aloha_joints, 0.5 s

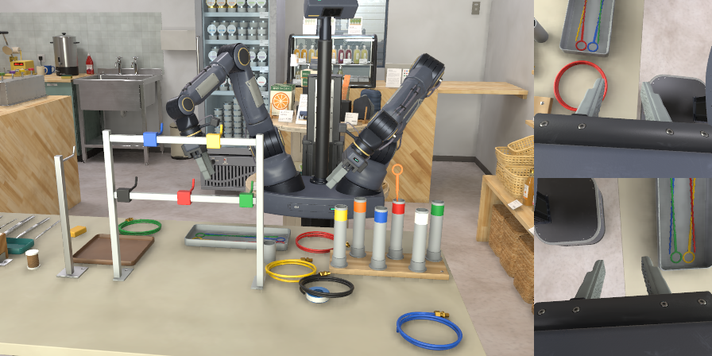R joints -7 15 -37 93 11 76 57, 402 -338 165, 0 37 -93, 100 2 0, 48. L joints 11 25 26 102 11 50 97, 444 45 165, 1 -64 -77, -100 -2 0, 48. Torso joints 442. Base. Camera 2077 70 632, -95 -13 -27, -13 99 0
[0.196, 0.439, 0.458, 1.787, 0.190, 0.876, 1.691, 0.43, -0.121, 0.264, -0.642, 1.630, 0.190, 1.325, 0.999, 0.44, 0.442, 0.000, 0.000, 0.000]

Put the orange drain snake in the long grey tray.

[0.195, 0.436, 0.459, 1.788, 0.190, 0.876, 1.691, 0.43, -0.122, 0.261, -0.642, 1.632, 0.188, 1.325, 1.000, 0.44, 0.442, -0.001, 0.000, 0.000]
